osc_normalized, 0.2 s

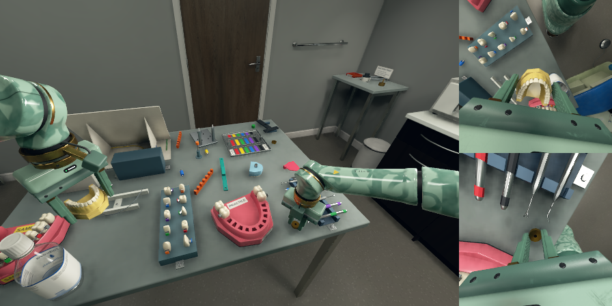R 498 -193 19, 0 0 -100, -62 -79 0, 23. L 365 309 257, 0 1 -100, -90 44 1, 67. Base. Head 3 37. Camera 138 5 572, 80 5 -60, 6 -100 0

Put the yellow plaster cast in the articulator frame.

[0.000, 0.000, 0.000, 0.000, 0.000, 0.000, 0.72, -0.002, 0.000, 0.003, 0.001, -0.004, -0.005, -0.16, 0.000, 0.000, 0.000, 0.000, 0.000]
